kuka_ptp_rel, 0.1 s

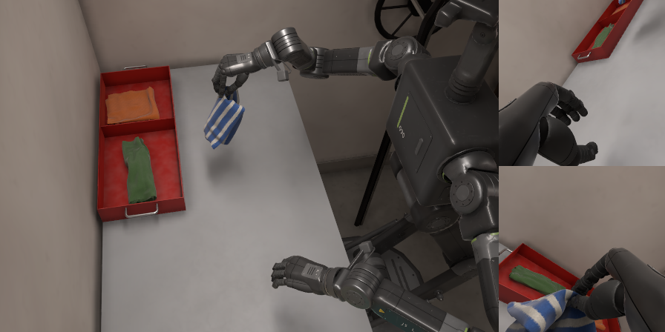R joints 43 42 -18 125 30 -90 36, 509 -261 314, 42 -1 -91, 91 -2 42, 0, tips 14 37 125, 21 50 126, 9 52 126, -12 47 122, -28 49 109. L joints 21 77 -32 127 67 -37 8, 403 244 154, 21 -16 -97, -76 60 -26, 40, tips 15 -19 124, 21 -74 125, 4 -74 126, -12 -75 122, -28 -77 109. Torso joints 370. Base. Camera 583 721 1234, -9 -61 -79, -99 15 0

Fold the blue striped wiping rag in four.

R: PTP_REL {A1 -1.50, A2 2.30, A3 2.83, A4 -0.72, A5 2.48, A6 1.45, A7 -1.42}
L: GRIP(40.2)
